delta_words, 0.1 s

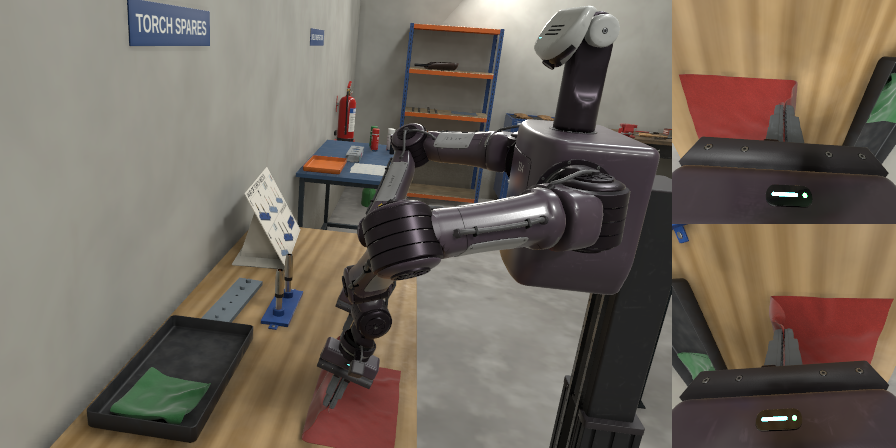R 71 681 1184, -31 95 4, 94 31 -14, 3. L 36 683 934, -31 95 5, -94 -31 14, 3. Base. Camera 775, 2 32 95, 100 -7 0

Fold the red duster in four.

R right 47 down 13 near 5 tipaway 1 tipleft 3 close 3 L right 45 down 13 near 8 tipleft 3 open 2 B500500500
